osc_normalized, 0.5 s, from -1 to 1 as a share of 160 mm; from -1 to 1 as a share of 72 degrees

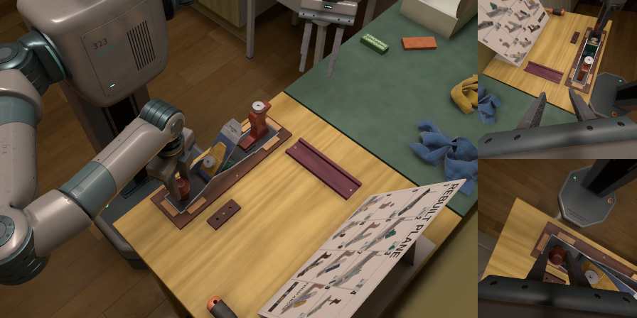R 419 -103 60, 0 0 -100, -36 93 0, 40. L 471 323 193, 25 -44 -86, -87 -50 0, 58. Base. Camera 906 -346 959, -41 37 -83, 70 72 -3

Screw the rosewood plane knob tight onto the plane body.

[0.004, 0.003, -0.001, -0.001, -0.001, -0.829, 0.99, 0.000, 0.000, 0.000, 0.000, 0.000, 0.000, 0.09, 0.000, 0.000, 0.000]
